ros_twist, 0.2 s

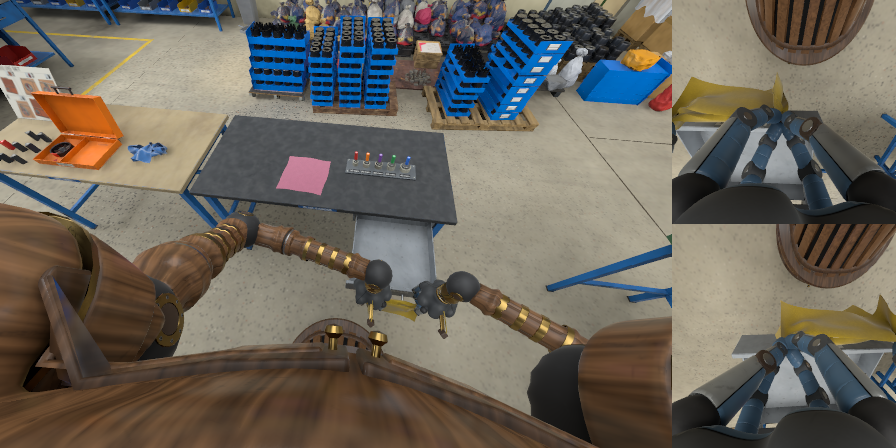R 313 -295 847, 0 6 -100, 70 71 4, 0, tips 0 -4 181, 13 2 180, 2 16 177, -12 3 180. L 310 -91 847, 0 -4 -100, -71 70 -3, 2, tips 0 8 182, 16 -2 180, 1 -13 180, -9 -3 180. Base. Camera 99 6 1744, 50 8 -86, 15 -99 0

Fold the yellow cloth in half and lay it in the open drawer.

right_twist: {linear: {x: 0.153, y: -0.052, z: -0.103}, angular: {x: 0.00, y: 0.00, z: 0.00}}
right_gripper: {position: 0.000}
right_thumb: {thumb_x: 0.000, thumb_y: 0.000, thumb_z: 0.000}
right_index: {index_x: 0.000, index_y: 0.000, index_z: 0.000}
right_middle: {middle_x: 0.000, middle_y: 0.000, middle_z: 0.000}
right_ring: {ring_x: 0.000, ring_y: 0.000, ring_z: 0.000}
left_twist: {linear: {x: 0.154, y: -0.053, z: -0.104}, angular: {x: 0.00, y: 0.00, z: 0.00}}
left_gripper: {position: 0.001}
left_thumb: {thumb_x: 0.000, thumb_y: 0.000, thumb_z: 0.000}
left_index: {index_x: 0.000, index_y: 0.000, index_z: 0.000}
left_middle: {middle_x: 0.000, middle_y: 0.000, middle_z: 0.000}
left_ring: {ring_x: 0.000, ring_y: 0.000, ring_z: 0.000}
cmd_vel: {linear: {x: 0.000, y: 0.000}, angular: {z: 0.00}}
